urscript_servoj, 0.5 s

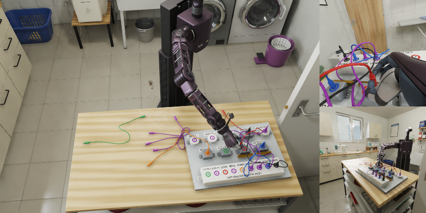R joints 92 45 -127 54 97 0 80, 716 -346 90, 56 56 -61, 73 -69 3, 1, tips 15 29 90, 16 47 92, 5 38 53, -8 36 47, -18 35 43. Torso joints 678. Base. Camera 1010 -1160 1427, -46 40 -79, 68 73 -3
servoj([1.6037, 0.7902, -2.2247, 0.9443, 1.6964, -0.0074, 1.4041])
rq_move(250)
set_thumb([0.015, 0.029, 0.090])
set_index([0.016, 0.047, 0.092])
set_middle([0.005, 0.038, 0.053])
set_ring([-0.008, 0.036, 0.047])
set_little([-0.018, 0.035, 0.043])
set_torso([0.678])
set_base([0.000, 0.000, 0.0000])

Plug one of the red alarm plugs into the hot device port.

servoj([1.4081, 0.7463, -1.8090, 0.7976, 1.8147, -0.1859, 1.0514])
rq_move(255)
set_thumb([0.016, 0.036, 0.086])
set_index([0.017, 0.039, 0.088])
set_middle([0.005, 0.037, 0.053])
set_ring([-0.009, 0.035, 0.047])
